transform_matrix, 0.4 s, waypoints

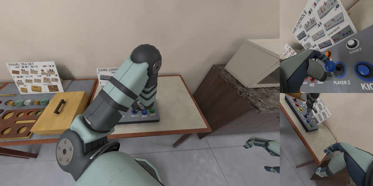R 392 -260 1132, 0 1 -100, 65 76 0, 53, tips 13 6 105, 20 72 105, 5 72 105, -8 34 55. L 393 298 918, 1 0 -100, -34 -94 0, 37, tips 13 -14 105, 20 -64 106, 6 -64 106, -8 -34 56. Base. Head 36 49. Camera 116 43 1520, 53 39 -76, 59 -81 0
right matrix: -0.764 0.645 0.000 0.392 0.645 0.764 0.006 -0.260 0.004 0.004 -1.000 1.132; gripper: 0.053; thumb: 0.013 0.006 0.105; index: 0.020 0.072 0.105; middle: 0.005 0.072 0.105; ring: -0.008 0.034 0.055
left matrix: 0.941 -0.339 0.006 0.393 -0.339 -0.941 -0.002 0.298 0.007 0.000 -1.000 0.918; gripper: 0.037; thumb: 0.013 -0.014 0.105; index: 0.020 -0.064 0.106; middle: 0.006 -0.064 0.106; ring: -0.008 -0.034 0.056
base: 0.000 0.000 0.000
head: 0.630 0.858

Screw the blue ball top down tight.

right matrix: -0.764 0.645 0.000 0.392 0.645 0.764 0.004 -0.259 0.003 0.003 -1.000 1.133
left matrix: 0.855 0.519 0.007 0.394 0.519 -0.855 0.007 0.298 0.010 -0.003 -1.000 0.918; thumb: 0.013 -0.013 0.105; index: 0.020 -0.064 0.105
